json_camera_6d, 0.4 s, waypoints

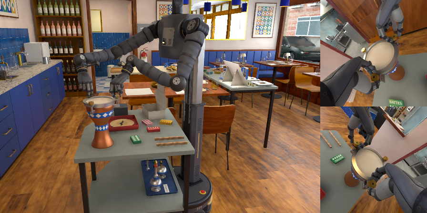R -428 -75 1476, 0 95 30, 49 26 -83, 20, tips 15 29 124, 23 64 125, 6 64 125, -10 43 56, -22 41 51. L -252 -66 1444, -1 96 29, 72 -20 67, 21, tips 16 -29 124, 24 -65 125, 6 -65 124, -10 -40 64, -22 -39 58. Base. Camera 666, 0 -95 -30
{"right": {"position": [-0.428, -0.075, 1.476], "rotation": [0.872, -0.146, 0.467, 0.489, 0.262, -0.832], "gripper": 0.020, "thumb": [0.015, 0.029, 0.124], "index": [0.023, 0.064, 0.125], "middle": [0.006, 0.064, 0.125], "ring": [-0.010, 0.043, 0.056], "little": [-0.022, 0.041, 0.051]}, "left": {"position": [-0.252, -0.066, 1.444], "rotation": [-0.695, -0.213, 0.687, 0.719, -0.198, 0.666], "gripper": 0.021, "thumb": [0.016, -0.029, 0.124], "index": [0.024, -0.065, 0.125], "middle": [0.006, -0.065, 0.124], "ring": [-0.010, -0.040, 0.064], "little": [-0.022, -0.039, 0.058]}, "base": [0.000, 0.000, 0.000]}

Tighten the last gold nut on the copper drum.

{"right": {"position": [-0.427, -0.074, 1.475], "rotation": [0.872, -0.146, 0.466, 0.489, 0.263, -0.832], "gripper": 0.005, "thumb": [0.016, 0.042, 0.120], "index": [0.022, 0.057, 0.123], "middle": [0.006, 0.058, 0.123], "ring": [-0.010, 0.043, 0.057], "little": [-0.021, 0.042, 0.051]}, "left": {"position": [-0.252, -0.065, 1.443], "rotation": [0.133, -0.289, 0.948, 0.991, 0.043, -0.126], "gripper": 0.005, "thumb": [0.017, -0.054, 0.115], "index": [0.022, -0.054, 0.121], "middle": [0.005, -0.054, 0.120], "ring": [-0.010, -0.040, 0.060], "little": [-0.020, -0.040, 0.055]}, "base": [0.000, 0.000, -0.001]}
